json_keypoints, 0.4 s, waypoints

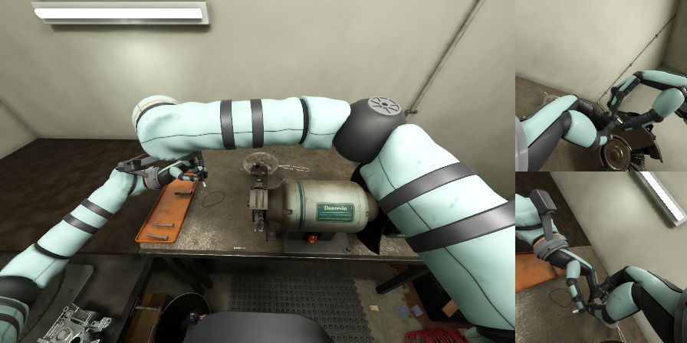R 425 169 255, 8 -7 -99, 96 28 5, 10, tips 13 28 104, 18 49 105, 3 52 106. L 430 170 225, -42 -91 0, -91 42 -2, 6, tips 13 -31 104, 17 -49 105, 4 -50 105. Base. Head 2 40. Camera 103 5 551, 73 2 -68, 3 -100 0
{"right": {"points": [416.1, 177.6, 374.8, 410.8, 165.2, 254.6, 439.6, 173.6, 256.2], "thumb": [12.7, 28.2, 104.3], "index": [18.4, 49.3, 105.4], "middle": [2.9, 52.4, 105.5]}, "left": {"points": [480.0, 279.1, 224.7, 417.8, 175.7, 224.4, 441.4, 164.7, 225.0], "thumb": [12.9, -30.8, 104.3], "index": [17.4, -49.0, 105.1], "middle": [3.7, -49.8, 104.6]}, "base": [0.0, 0.0, 0.000], "head": [0.031, 0.699]}

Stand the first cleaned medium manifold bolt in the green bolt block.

{"right": {"points": [416.0, 177.5, 374.9, 415.6, 166.5, 255.0, 434.8, 172.1, 256.1], "thumb": [13.6, 37.7, 101.3], "index": [17.9, 45.1, 104.1], "middle": [3.3, 47.9, 103.9]}, "left": {"points": [480.0, 279.3, 224.6, 414.9, 177.2, 224.3, 444.5, 163.5, 225.1], "thumb": [13.0, -26.4, 104.5], "index": [17.4, -53.1, 105.5], "middle": [3.7, -53.7, 104.7]}, "base": [0.0, 0.2, 0.000]}
